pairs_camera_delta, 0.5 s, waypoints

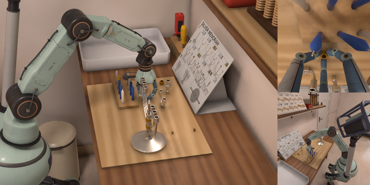R 30 21 2125, 0 84 54, 36 -50 79, 20, tips 0 -16 147, 15 9 147, -17 10 146. Base. Camera 1201, 0 -84 -54

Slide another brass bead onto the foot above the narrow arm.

position x=+0 y=+0 z=+0 grip=-18 thumb thumb_x=+0 thumb_y=+13 thumb_z=-7 index index_x=-17 index_y=-10 index_z=-10 middle middle_x=+16 middle_y=-9 middle_z=-9
